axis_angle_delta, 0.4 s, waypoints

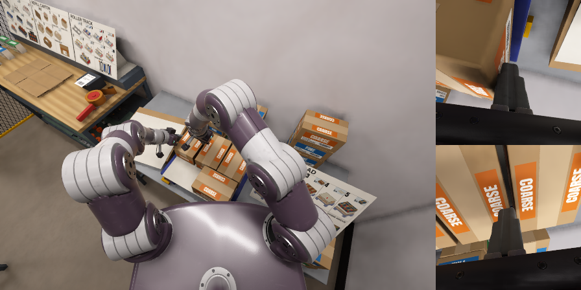R 472 67 241, 26 -5 -96, 47 88 8, 0. L 539 192 167, 48 -47 -74, 59 80 -13, 0. Base. Head 0 58. Camera 12 2 944, 53 0 -85, 0 -100 0

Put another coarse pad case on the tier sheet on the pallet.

right position: -0.3 -0.5 0.3; rotation: -0.73 0.65 -0.22 0.2
left position: -0.1 -0.2 1.1; rotation: -0.59 0.60 -0.55 0.2
base: 0.0 0.0 0.0
head: -0.1 0.0
